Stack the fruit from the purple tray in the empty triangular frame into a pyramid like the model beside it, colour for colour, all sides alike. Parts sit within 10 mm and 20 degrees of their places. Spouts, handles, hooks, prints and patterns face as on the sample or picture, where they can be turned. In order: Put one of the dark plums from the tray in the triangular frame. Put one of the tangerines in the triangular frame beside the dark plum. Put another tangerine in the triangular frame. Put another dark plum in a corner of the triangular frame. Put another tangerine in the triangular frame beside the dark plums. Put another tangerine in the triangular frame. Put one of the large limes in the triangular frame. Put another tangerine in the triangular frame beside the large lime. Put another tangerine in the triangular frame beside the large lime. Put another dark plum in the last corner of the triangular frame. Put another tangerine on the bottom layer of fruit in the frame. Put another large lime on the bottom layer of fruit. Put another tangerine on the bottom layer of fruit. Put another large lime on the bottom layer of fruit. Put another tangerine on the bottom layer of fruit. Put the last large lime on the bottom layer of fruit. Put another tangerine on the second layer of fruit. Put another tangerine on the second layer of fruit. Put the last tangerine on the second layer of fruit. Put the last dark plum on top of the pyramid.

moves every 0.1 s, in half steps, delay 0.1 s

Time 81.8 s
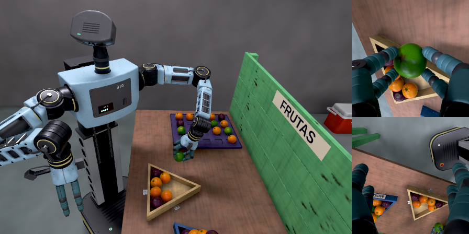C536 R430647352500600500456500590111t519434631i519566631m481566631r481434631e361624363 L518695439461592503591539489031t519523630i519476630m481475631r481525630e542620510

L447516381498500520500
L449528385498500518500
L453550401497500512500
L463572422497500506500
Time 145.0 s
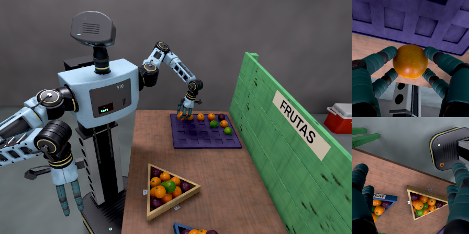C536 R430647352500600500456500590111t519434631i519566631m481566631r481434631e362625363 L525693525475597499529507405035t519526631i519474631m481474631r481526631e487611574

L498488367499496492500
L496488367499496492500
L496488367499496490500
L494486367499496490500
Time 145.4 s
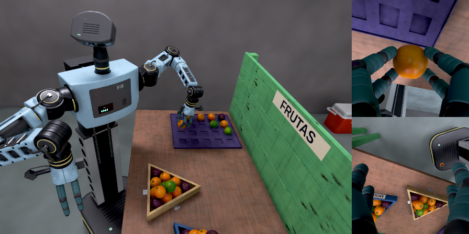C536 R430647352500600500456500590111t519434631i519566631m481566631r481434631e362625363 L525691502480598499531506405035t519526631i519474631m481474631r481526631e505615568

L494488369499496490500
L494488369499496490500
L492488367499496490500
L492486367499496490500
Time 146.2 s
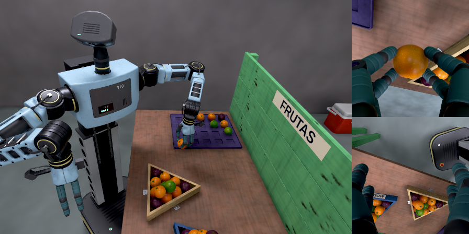C536 R430647352500600500456500590111t519434631i519566631m481566631r481434631e361625363 L524687455492600500536503407035t519526630i519474631m481474631r481526631e538621530

L488490368499496490500
L488494368499496490500
L488502368499496490500
L488512372
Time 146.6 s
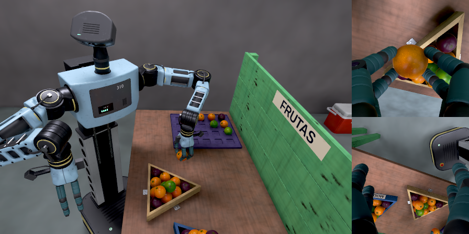C536 R430647352500600500456500590111t519434631i519566631m481566631r481434631e361625363 L522687432498600501538502408035t519526630i519475631m481474631r481526631e542622505

L489538386497498494500
L491562409
L495576445
L498574476
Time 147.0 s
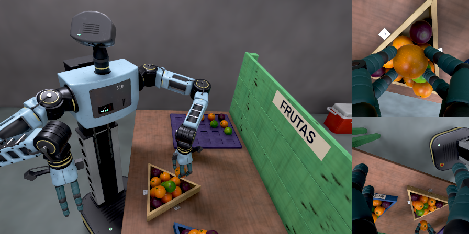C536 R430648352500600500456500590111t519434631i519566631m481566631r481434631e361625363 L521696414500600501539501408035t519526630i519475631m481474631r481526631e539627487

L500558496
L500542502
L500522504
L500510502
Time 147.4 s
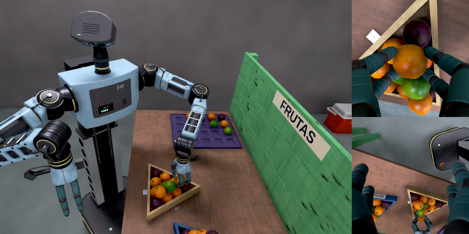C536 R430647352500600500456500590111t519434631i519566631m481566631r481434631e361625363 L521705413500600500539500408035t519526630i519475631m481474631r481526631e538631486

hold
hold
hold
hold
hold
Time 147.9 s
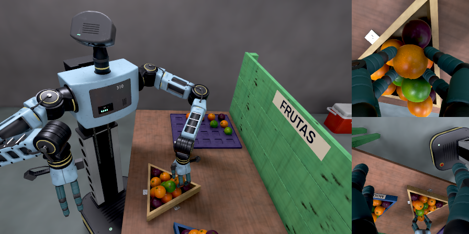C536 R430647352500600500456500590111t519434631i519566631m481566631r481434631e361625363 L521705413500600500539500408035t519526630i519475631m481474631r481526631e538631486

L500498504
hold
L502498504
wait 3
Lt500496499i500507498m500507498r500493498
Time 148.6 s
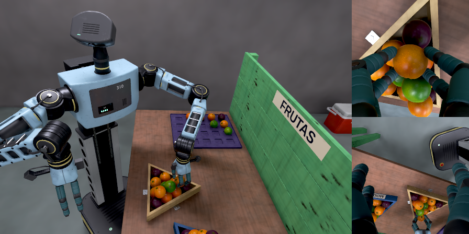C536 R430647352500600500456500590111t519434631i519566631m481566631r481434631e361625363 L521705414500600500539500408036t519526631i519474631m481474631r481526631e538631486

Lt500499500i500502500m500502500r500497500
Lt500501500i500499500m500499500r500501500
Lt500503500i500497500m500497500r500503500
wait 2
L500496502
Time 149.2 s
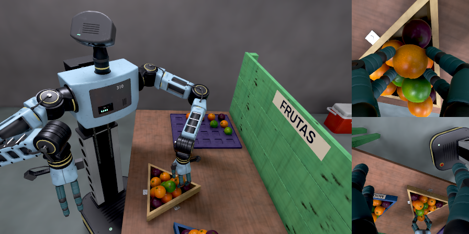C536 R430647352500600500456500590111t519434631i519566631m481566631r481434631e361625363 L521705414500600500539500408041t519529631i519472631m481471631r481529631e538631486

L500478502e502484498
L501458506
L514434523500498500500i500499500m500499500r500501500
L528424547500494500500t500505500i500494500m500494500r500506500
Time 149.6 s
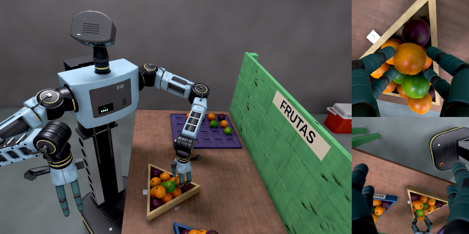C536 R430648352500600500456500590111t519434631i519566631m481566631r481434631e361624363 L521701414500600500539499408042t519529631i519471631m481471631r481529631e539628488

L549434573500484498500
L564454592500476496500
L572476605501470494500
L576488610501466494500
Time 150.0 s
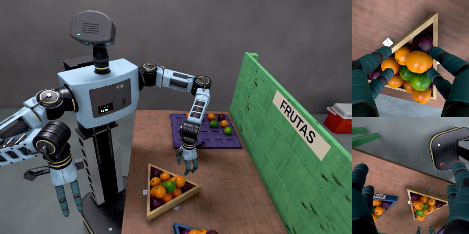C536 R430647352500600500456500590111t519434631i519566631m481566631r481434631e361624363 L532689429503600499550498414052t519534631i519466631m481466631r481534631e542623504

L576498610501464494500
L576502610501462494500
L576506610501462492500
L576506610501462492500
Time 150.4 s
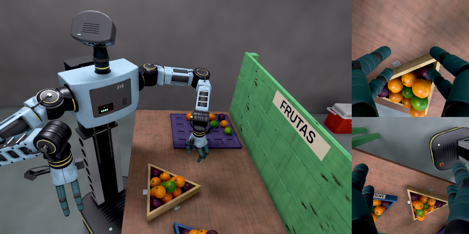C536 R430647352500600500456500590111t519434631i519566631m481566631r481434631e361625363 L544689445506600499566496425052t519534631i519466631m481465631r481534631e540622524

L574506609499462492500
L574506609499464492500
L574506609499464492500
L574506609499464492500
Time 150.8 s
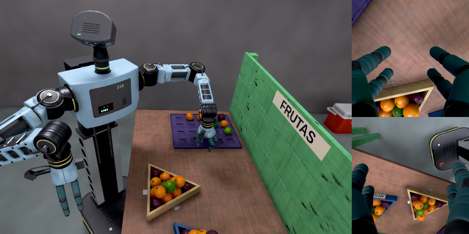C536 R430647352500600500456500590111t519434631i519566631m481566631r481434631e361625363 L557691465511599500581491442052t519534631i519466631m481465631r481534631e534621540

L574506607497462492500
L574506607497464492500
L574504607495464491500
L574504609495464491500
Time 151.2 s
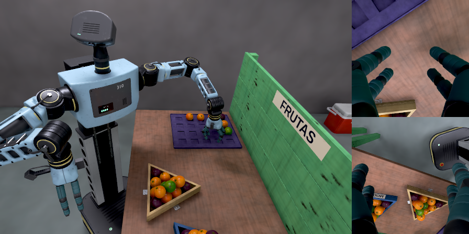C536 R430647352500600500456500590111t519434631i519566631m481566631r481434631e361625363 L571692484515599501592487462052t519534631i519466631m481465631r481534631e527619551

L572504609495464491500e471498531
L572506607495464491500e475500526
Re504506500 L572508605495464491500e480504520
L574510607495464491500
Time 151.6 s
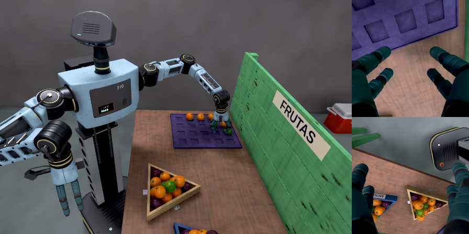C536 R430647352500600500456500590111t519434631i519566631m481566631r481434631e362625363 L584693503519598501597481484052t519534631i519466631m481465631r481534631e522619556

L572514605495466491500
L570524605495470493500
L565538595497478494500
L557552582498486496500
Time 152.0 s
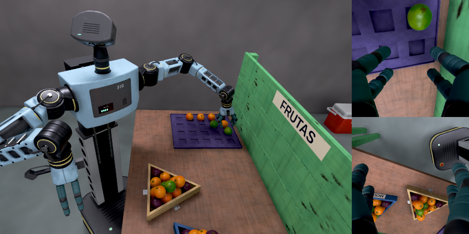C536 R430647352500600500456500590111t519434631i519566631m481566631r481434631e362625363 L599698524522597501597477506052t519534631i519466631m481465631r481535631e522619556

L537556554
L518550526
L503532506
L498514500500500498500
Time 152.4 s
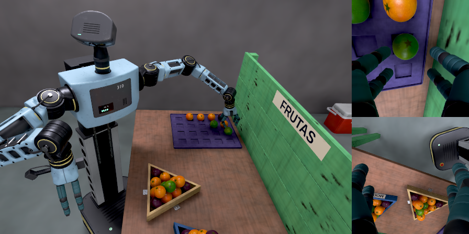C536 R430647352500600500456500590111t519434631i519566631m481566631r481434631e362625363 L604707531523597502597477509052t519534631i519465631m481465631r481535631e525620552

hold
hold
hold
hold
